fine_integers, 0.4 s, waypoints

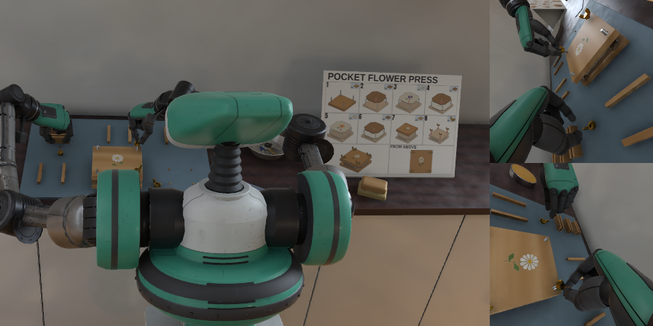R 628 138 79, 9 2 -100, 63 77 7, 0, tips 15 42 124, 16 54 125, 7 45 63, -10 43 56, -22 42 51. L 646 355 60, 39 -2 -92, -12 99 -8, 7, tips 15 -31 124, 16 -62 125, 6 -43 74, -10 -40 66, -22 -39 60. Base. Camera -918 218 1184, 78 -19 -60, -15 -98 12
62753,13821,7877,10356,28778,756,0,1475,4161,12361,1630,5398,12505,678,4464,6310,-1011,4318,5598,-2179,4152,5132,64578,35531,5966,-1904,27308,-708,724,1522,-3066,12433,1558,-6234,12512,615,-4346,7437,-996,-4006,6605,-2160,-3914,5981,0,0,0

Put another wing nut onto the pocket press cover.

62358,13880,7877,10139,28254,444,44,1685,5605,11795,1851,4061,11907,676,4459,6290,-1041,4262,5610,-2112,4066,5212,64609,35576,5965,-1904,27308,-708,833,1489,-3013,12448,1531,-6263,12532,590,-4349,7410,-1002,-4011,6662,-2143,-3895,6019,28,5,-1
